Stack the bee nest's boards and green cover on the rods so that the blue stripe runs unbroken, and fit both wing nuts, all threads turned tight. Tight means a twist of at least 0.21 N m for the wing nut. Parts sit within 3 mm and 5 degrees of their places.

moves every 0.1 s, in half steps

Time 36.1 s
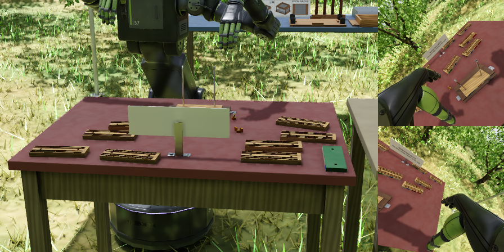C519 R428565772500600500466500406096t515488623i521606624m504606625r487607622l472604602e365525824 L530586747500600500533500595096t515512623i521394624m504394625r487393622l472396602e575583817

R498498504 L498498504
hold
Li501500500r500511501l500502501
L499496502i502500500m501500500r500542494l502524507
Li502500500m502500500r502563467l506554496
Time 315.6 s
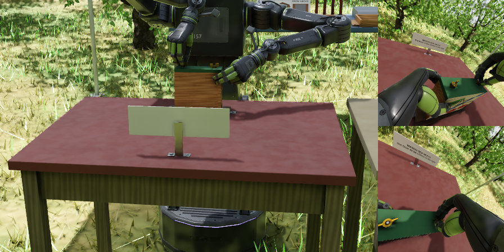C519 R488600743500600501445501416010t516535623i524560625m506560625r490540566l478539560e433532780 L521615738415550517519500598049t515485624i524421625m506422625r490457556l478458550e638579779

R499478506498388499500t500502500m500501501e399522551
R499482506500386500500t500498501e396538554
R499488506500392500500t499496501e411548550
R500494504499400497500e428550543
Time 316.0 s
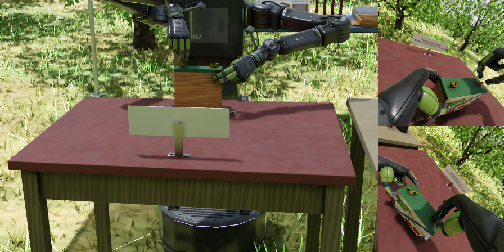C519 R488597744499600500525501403011t515534624i524560625m506561626r490540566l478539560e412538791 L521615738415550517519500598049t515485624i524421625m506422625r490457556l478458550e638579779

R500498504501408498500
R498498504501414498500
R498498504499416497500
R498498504498414499500e486570487
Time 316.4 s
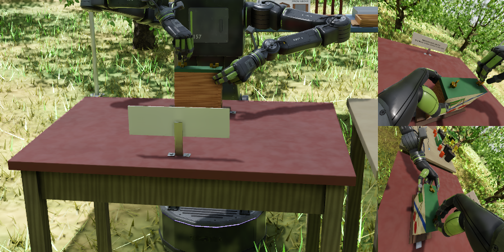C519 R488597745500600500579500438013t515533624i524560625m506561626r490540566l478539560e403549796 L521615738415550517519500598049t515485624i524421625m506422625r490457556l478458550e638579779

R498498504500412500500e501594467
R498498504500406500500e521598452
R496500503500398500500
R496498503500388500500
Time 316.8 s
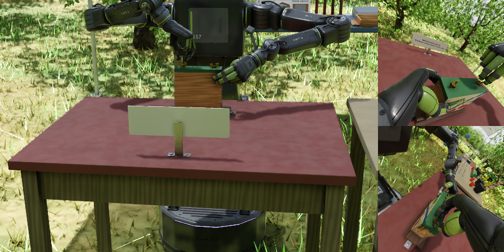C519 R488597745500600501600500507013t515533624i524560625m506561626r490540566l478539560e407567787 L520615738415550517519500598049t515485624i524421625m506422625r490457556l478458550e638579779

R497498501498384499500
R499502502498388499500e578502440 Lt501465490
R499512502499404502500
R497522501499432502500
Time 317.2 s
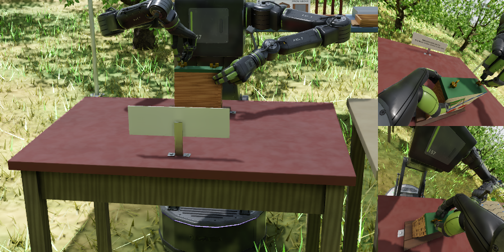C519 R488599745500600501567499574013t515533624i524560625m506561626r490540566l478539560e422569774 L521615738415550517519500598049t515485624i524421625m506422625r490457556l478458550e638579779

R497524501499488502500e506506496
R499516502499544502500e464510520
R498506504499584502500e438514541 Le498500499
R500500504500606500500
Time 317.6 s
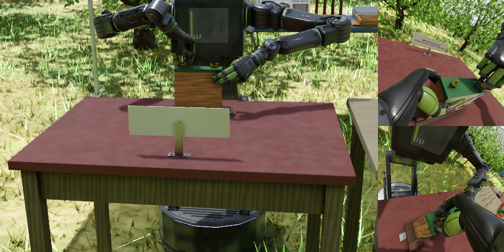C519 R488602745499600501590500544014t514532624i524560625m506562626r490540566l478539560e417572778 L521615738415550517519500598049t515485624i524421625m506422625r490457556l478458550e638579779

R501498503498612499500
R501500503498610499500m500499499e438480559
R502498501500604500500t501501500
R502498501500596500500m500498499
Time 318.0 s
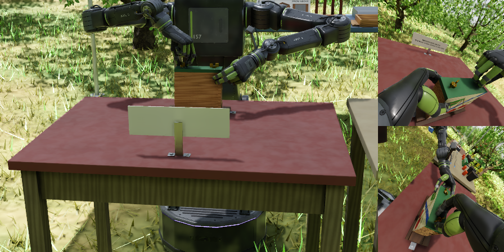C519 R488602745499600501594501466014t514532624i524560625m507562625r490540566l478539560e404568789 L521615738415550517519500598049t515485624i524421625m506422625r490457556l478458550e638579779

R502500501498592499500
R500498500498592499500m499497499
R500498500500590500500e512458493
R501500498500592500500t501501500
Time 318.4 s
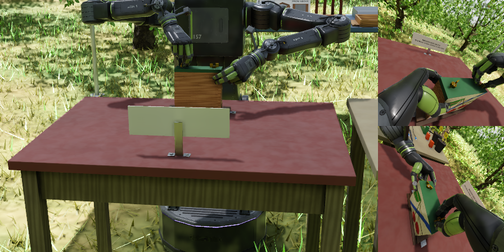C519 R488602744499600501551501414014t515532624i524560625m506562625r490540566l478539560e404561791 L521615738415550517519500598049t515485624i524421625m506422625r490457556l478458550e638579779

R499500497500596500500m500497499
R499498497500600500500t500501500e560462449
R499498497500608500500m500497500
R498500499500614500500e594452444
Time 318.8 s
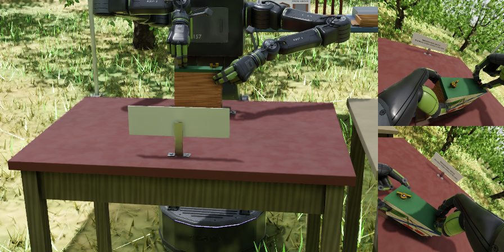C519 R489602743500600501465501406014t515532625i524560625m506561625r490540566l478539560e422550778 L520615738415550517519500598049t515485624i524421625m506422625r490457556l478458550e638579779

R497500501500616500500e605420462
R497498501499608502500e605400485
R496498500499588502500t500502499e589416499
R497496501500546500500t501503499 Lt500465490i498522496
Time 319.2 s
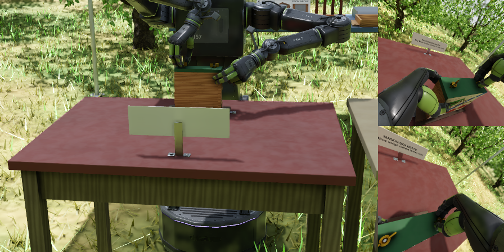C519 R488602743500600500418500443014t514531625i524560625m506560626r490540566l478539560e437535776 L521615738415550517520500598049t515485624i524421625m506422625r490457556l478458550e638579779

R497492501500490500500e495482511
R498486504501440498500e455490525
R499478506499406497500t501504499m500499499e420506537
R501478507498390499500m500501499e399528542
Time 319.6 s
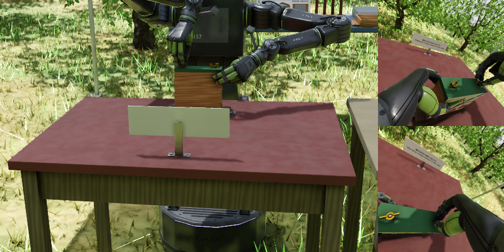C519 R489599743500600501456501410010t515534624i524560625m506559625r490540566l478539560e429533781 L521615738415550517519500598049t515485624i525421625m506422625r490457556l478458550e638579779

R499482506500388500500t500499500m500502500e397542547
R500486504500390500500e404546551
R500492504499396497500e421548548
R499496506499402497500
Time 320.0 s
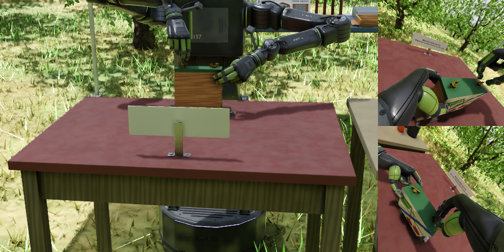C519 R489597744499600501534501406012t515533624i524560625m506560625r490540566l478539560e410542792 L521615738415550517519500598049t515485624i525421625m506422625r490457556l478458550e638579779

R497496505499410497500
R498498504501414498500
R499498502500414500500
R499498502498410499500e498578477
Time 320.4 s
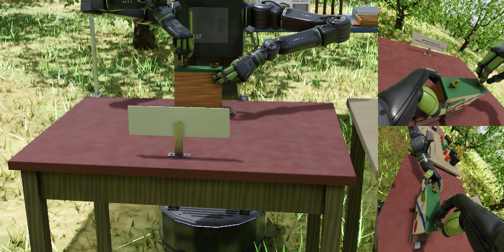C519 R488597745499600500585501447012t515533624i524560625m506560625r490540566l478539560e403552795 L521615738415550517519500598049t515485624i525421625m506422625r490457556l478458550e638579779

R498496504498410499500e513600460
R496500503500402500500e534582450
R496498503500390500500
R496498503498386499500
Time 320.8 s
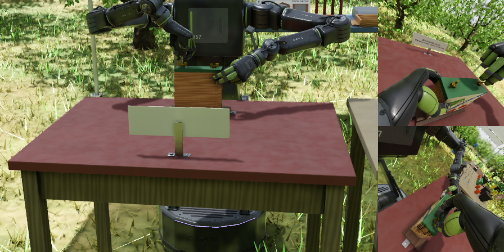C519 R488597745500600500598500521012t515533624i524560625m506560625r490540566l478539560e410569784 L521615738415550517519500598049t515485624i525421625m506422625r490457556l478458550e638579779

R497500501498388499500e573496442
R497510501499402502500
R498520499499424502500
R499524502499476502500
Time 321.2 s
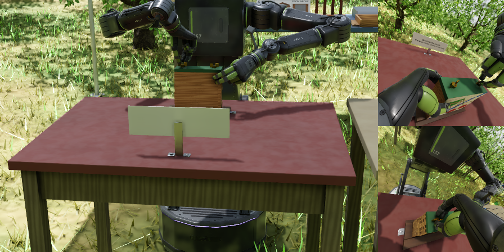C519 R488600745501600501566499575012t515533624i524560625m506560625r490540566l478539560e424570773 L521615738415550517519500598049t515485624i525421625m506422625r490457556l478458550e638579779

R498516504499534502500e472506517
R497508505499576502500e443508539
R500502504499602502500
R501500503500612500500
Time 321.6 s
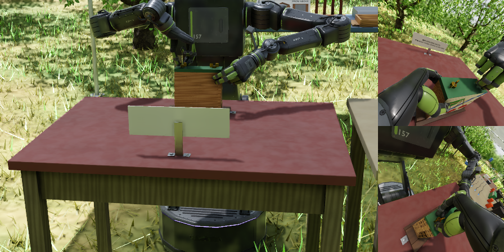C519 R488602745499600501597501525014t515533624i524560625m506562625r490540566l478539560e414572781 L521615738415550517519500598049t515485624i525421625m506422625r490457556l478458550e638579779

R502500501498610499500m500499500
R502500501498604499500
R502500501499598497500t500500501
R500498500498594499500m500498500e481464524
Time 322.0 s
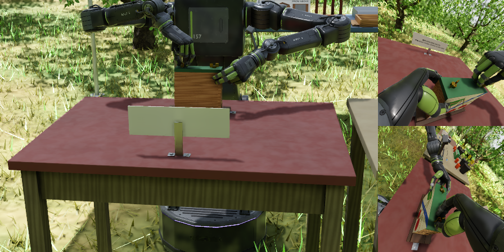C519 R488602745500600500587500450014t515532625i524560625m506562626r490540566l478539560e403568791 L521615738415550517519500598049t515485624i525421625m506422625r490457556l478458550e638579779

R500498500500590500500
R500498500501588498500e512458495 Lt502465490i496523495
R500500500500592500500m500497499
R499500497500596500500t501501499
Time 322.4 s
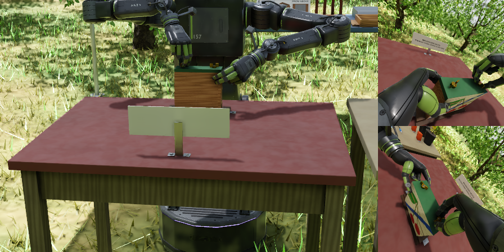C519 R489602744500600500536501407014t515532625i524560625m507562626r490540566l478539560e405559790 L521615738415550517519500598049t515485624i524421625m506422625r490457556l478458550e638579779

R499500497500600500500
R499500497500608500500t500501499m499497499e583458440
R500498500500614500500e596442445
R498498499500614500500e604412464
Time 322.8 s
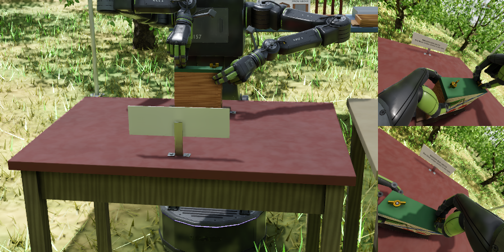C519 R489602743500600501456501410014t514532624i524560625m506561625r490540566l478539560e421550778 L520615738415550517519500598049t515485624i524421625m506422625r490457556l478458550e638579779

R497498501499606502500t501502500e605394487
R496498500499590502500e593408501
R496498500500564500500t501503500e566440506
R497498501500530500500m500498499
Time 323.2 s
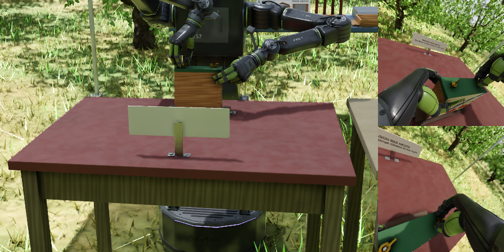C519 R488602743500600500414500449014t514531625i524560625m506560625r490540566l478539560e441531777 L521615738415550517519500598049t515485624i524421625m506422625r490457556l478458550e637579779

R499498502500508500500t502504499
hold
R498498504t502504499
hold
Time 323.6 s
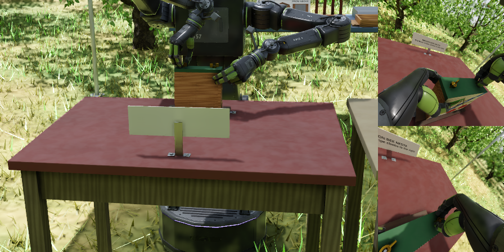C519 R488602743500600500413500450014t515532625i524560625m506561625r490540566l478539560e442531777 L521615738415550517519500598049t515485624i524421625m506422625r490457556l478458550e638579779

hold
R499494502500472500500t501504499
R499488502500440500500e455492523
R497482505501414498500t501504499e429496536
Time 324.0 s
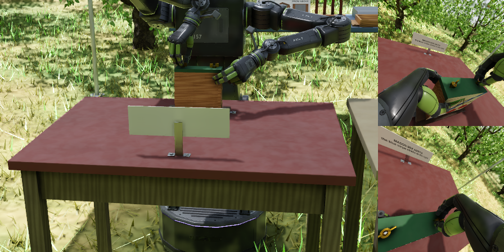C519 R488601743500600501432500426011t516534624i524560625m506559625r490540566l478539560e437530779 L521615738415550517519500598049t515485624i524421625m506422625r490457556l478458550e638579779

R499478506501396498500m500501500e405510545
R499480506499386497500t500501500m500502501e395526551
R501484507498386499500t499498501e397540552
R499490506500394500500t499497501e413550546
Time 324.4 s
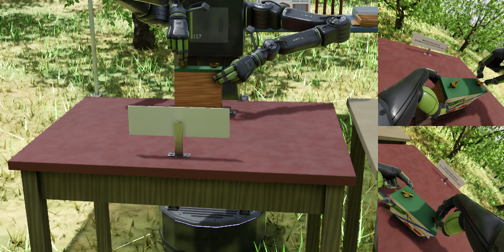C519 R489597744499600500510500400011t515534624i524560625m506561625r490540566l478539560e416535790 L521615738415550517519500598049t515485624i524421625m506422625r490457556l478458550e638579779

R500496504500404500500e431552537
R498498504501410498500
R498498504501414498500
R498498504499416497500
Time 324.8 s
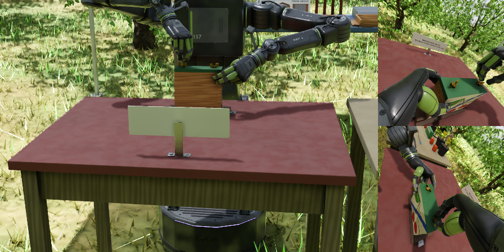C519 R488597745499600501569501428012t515533625i524560625m506561625r490540566l478539560e404546796 L521615738415550517519500598049t515485624i524421625m506422625r490457556l478458550e638579779

R500498504499414497500e488574483
R499498502500410500500e503600462
R496500503500404500500e522598451
R496498503500396500500
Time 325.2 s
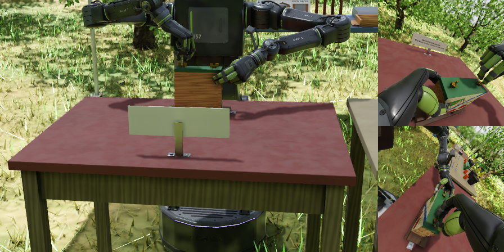C519 R488597745500600501599500489013t515533625i524560625m506561625r490540566l478539560e405564789 L520615738415550517519500598049t515485624i524421625m506422625r490457556l478458550e638579779

R496498503498388499500 Lt501465490
R499498502498384499500e574512436
R497502501498390499500e578496440
R498514499499408502500
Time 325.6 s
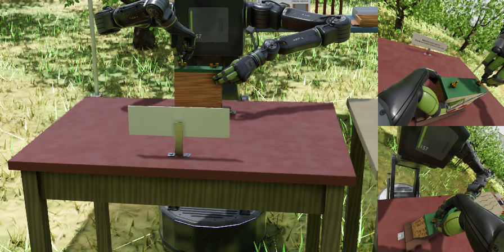C519 R487598745501600501575499566013t515533625i524560625m506561625r490540566l478539560e419568777 L521615738415550517519500598049t515485624i524421625m506422625r490457556l478458550e638579779

R497524501499442502500
R499520502499500502500
R498514504499552502500
R497506505499588502500
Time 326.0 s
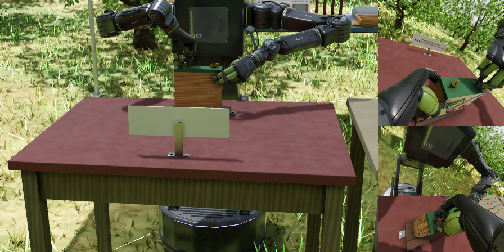C519 R487602745500600501582500557013t515533625i524560625m506561625r490540566l478539560e420571776 L521615738415550517519500598049t515485624i524421625m506422625r490457556l478458550e638579779

R500500504499608502500
R503498504498612499500
R502498501498608499500e441480558
R502498501500602500500
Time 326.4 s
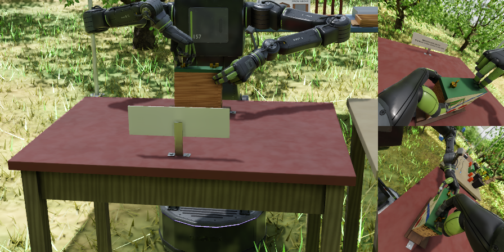C519 R488602745499600501598501479014t514532625i524560625m506562626r490540566l478539560e406569788 L521615738415550517519500598049t515485624i524421625m506422625r490457556l478458550e638579779

R502498501500592500500t501501499m500498499
R500498500498588499500
R500500500498590499500
R500500500500590500500t501501500m500497499e512454493
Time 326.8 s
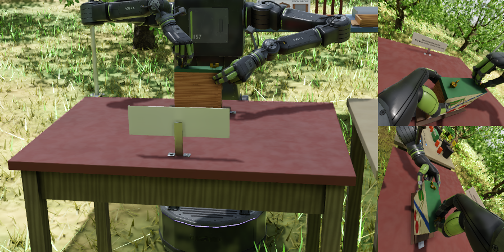C519 R488602745499600500563501422013t515533624i524560625m506562625r490540566l478539560e403562792 L520615738415550517519500598049t515485624i524421625m506422625r490457556l478458550e638579779

R500498500500592500500
R499498497500594500500
R499500497500602500500
R499500497500610500500e583460440
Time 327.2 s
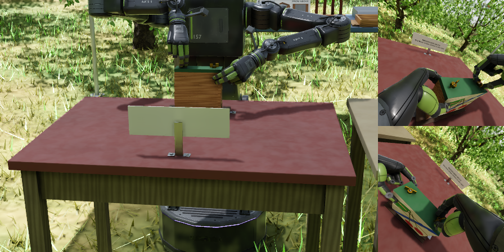C519 R489602744500600501494501400013t515532624i524560625m507561625r490540566l478539560e412554784 L520615738415550517519500598049t515485624i524421625m506422625r490457556l478458550e638579779

R498498499500614500500t499500500e598448445
R498498499500616500500e608414466
R497500501499604502500t500501500e605398489
R496498500499586502500e589418501
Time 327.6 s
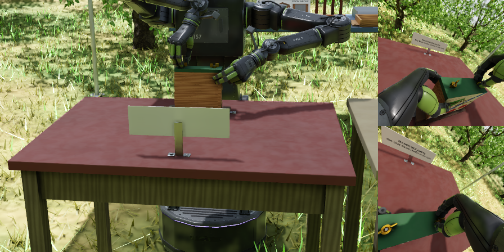C519 R488602743500600500424500435014t514531625i524560625m507561625r490540566l478539560e434537777 L521615738415550517520500598049t515485624i524421625m506422625r490457556l478458550e638579779

R496496503t501502500m499498500
R496492503498484499500e492486512
R498486504500434500500e449494526
R500480504501402498500t501503499m500498499e416514535
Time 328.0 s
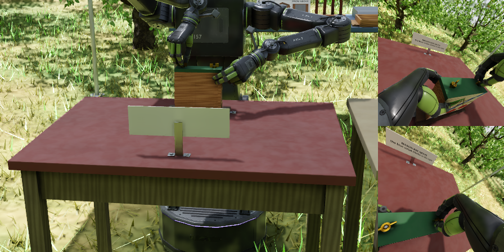C519 R488600743500600501440500420012t515533625i524560625m506559625r490540566l478539560e435531780 L521615738415550517519500598049t515485624i524421625m506422625r490457556l478458550e637579779

R502478505501388498500t500501500m500501500
R499482506500384500500
R499488506498390499500t500499500
R500492504499398497500e421548548
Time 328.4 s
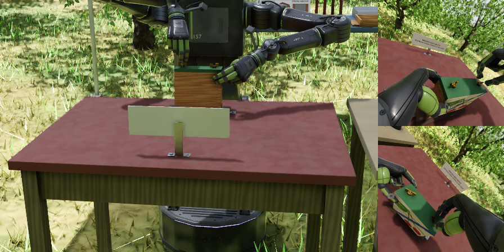C519 R488598744499600501519501402012t515533624i524560625m506560625r490540566l478539560e413540790 L521615738415550517519500598049t515485624i524421625m506422625r490457556l478458550e638579779

R499496506499406497500e440544540 Lt500465490
R498496504499412497500
R498496504501416498500
R499498502500416500500e484562492
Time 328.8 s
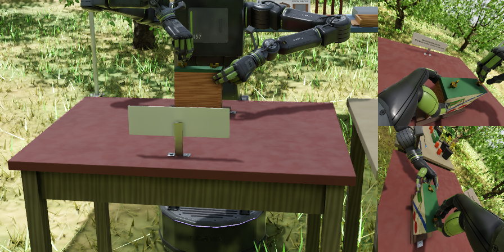C519 R488597745499600501575501434012t515533624i524560625m506560625r490540566l478539560e404549795 L521615738415550517519500598049t515485624i524421625m506422625r490457556l478458550e638579779

R499498502498412499500e498588472
R498498504498408499500e512594461
R496498503500402500500
R496498503500392500500
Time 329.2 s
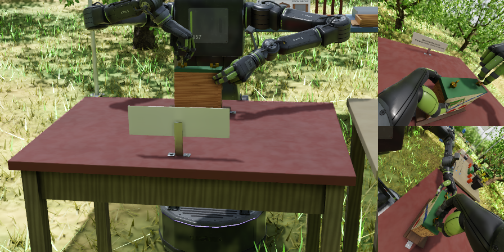C519 R488597745499600501600501499012t515533624i524560625m506560625r490540566l478539560e406566788 L520615738415550517519500598049t515485624i524421625m506422625r490457556l478458550e638579779

R499498502498384499500
R497500501498382499500e577504438
R497508501500400500500
R497520501499422502500
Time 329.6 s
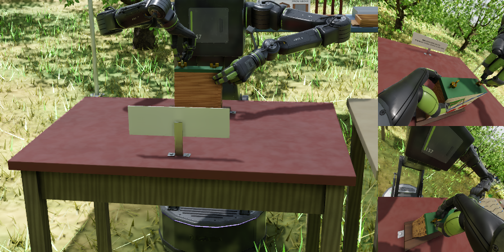C519 R487599745501600501570499571012t515533624i524560625m506560625r490540566l478539560e421569775 L521615738415550517519500598049t515485624i524421625m506422625r490457556l478458550e638579779

R499524502499470502500
R499518502499528502500e478502514
R498508504499574502500e443506535
R500500504499600502500
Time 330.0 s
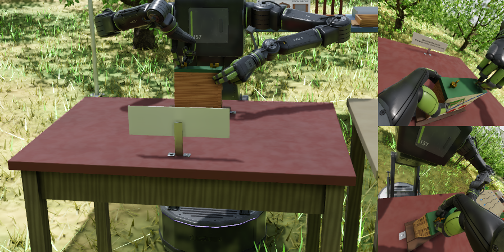C519 R488602745499600500587500549013t515533624i524560625m506562626r490540566l478539560e418571777 L521615738415550517519500598049t515485624i524421625m506422625r490457556l478458550e638579779

R501500503500612500500
R501500503498612499500m501499499
R501498503498606499500
R500498500499596497500e464466542
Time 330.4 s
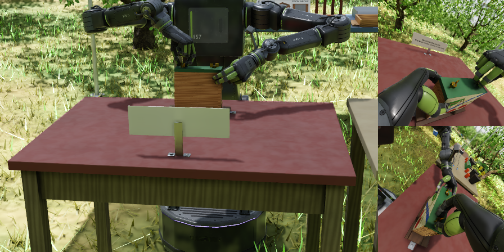C519 R488602745499600501596501471014t514532624i524560625m507562625r490540566l478539560e405569789 L521615738415550517519500598049t514485624i524421625m506422625r490457556l478458550e638579779

R500498500498592499500
R500498500500590500500m499497499
R500498500500590500500
R500500500500590500500e521460484
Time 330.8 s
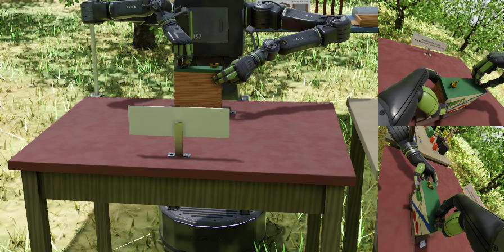C519 R488602745499600501557501418014t515533624i524560625m507562625r490540566l478539560e403561792 L520615738415550517519500598049t515485624i524421625m506422625r490457556l478458550e638579779

R501500498500594500500m499496499
R501498498500598500500m500496500
R498498499500606500500
R498500499500612500500m500497500e590462439
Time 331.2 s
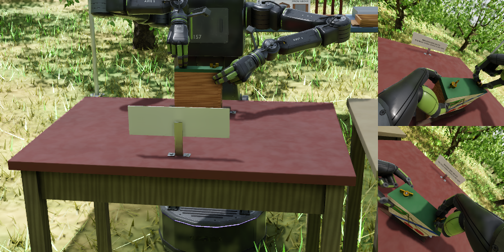C519 R489602744500600501484501401014t515532624i524560625m507561626r490540566l478539560e414553783 L520615738415550517519500598049t515485624i524421625m506422625r490457556l478458550e638579779

R498500499500614500500e602432454
R497500501499612502500e609400478
R497498501499596502500t501502500e599404497
R497498501500572500500m499498499e572440502
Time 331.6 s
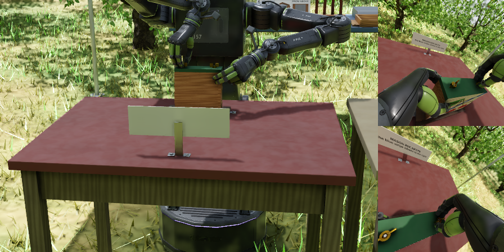C519 R488602743500600500420500440014t514531625i524560625m506561626r490540566l478539560e436535777 L521615738415549517519500598049t515485624i524421625m506422625r490457556l478458550e638579779

R497498501500542500500t502503500
R497498501
Rm500498498
Rt503504499
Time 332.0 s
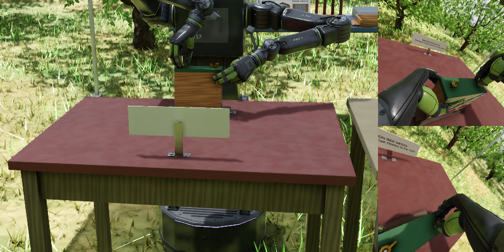C519 R488602743500600501413500450014t514531625i524560625m506561625r490540566l478539560e441532777 L520615738415550517519500598049t515485624i524421625m506422625r490457556l478458550e638579779

hold
R498496504498484499500
R498492504498458499500
R498486504500430500500
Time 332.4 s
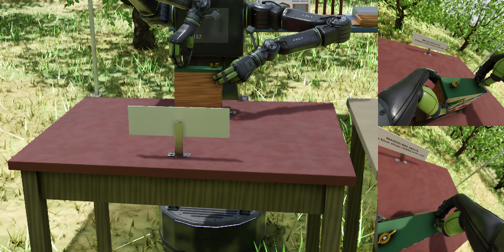C519 R488601743500600500427500432012t516533624i524560625m506560624r490540566l478539560e438532778 L521615738415550517519500598049t515485624i524421625m506422625r490457556l478458550e638579779

R500480504500404500500e421502539
R499478506501388498500m500501501e401512552
R501482507501384498500t499499500e396532554
R499488506500390500500e404546551
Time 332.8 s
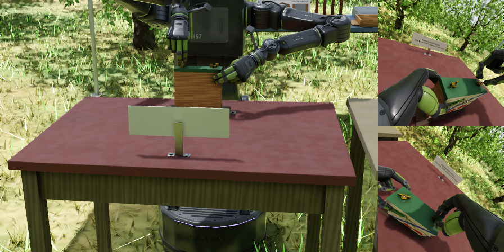C519 R489598744500600501500501400011t516534624i524560625m506560625r490540566l478539560e418535788 L520614738415550517519500598049t514485624i524421625m506422625r490457556l478458550e638579779

R497494505498400499500t499498500e423550545
R500496504499404497500m500501500
R500496504501410498500
R498498504501416498500
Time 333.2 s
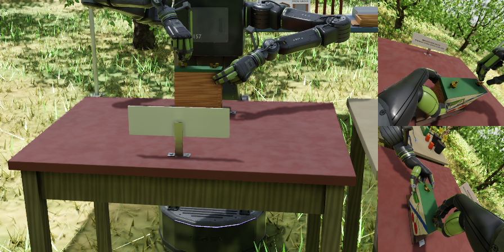C519 R488597745500600501571501429013t515533624i524560625m506561625r490540566l478539560e404548796 L521615738415550517519500598049t514485624i524421625m506422625r490457556l478458550e638579779

R499498502501416498500e487560491
R499498502498412499500e498586472
R498498504498408499500e515604456
R496498503500400500500
